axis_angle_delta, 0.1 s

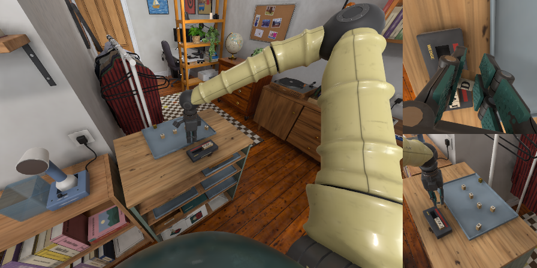R 678 -113 106, 8 0 -100, 99 -8 8, 21. Camera 132 -22 613, 73 -20 -66, -26 -97 0

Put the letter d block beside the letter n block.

position: -2.4 -2.1 -0.8; rotation: 0.00 -0.02 1.00 16.7; gripper: 0.0
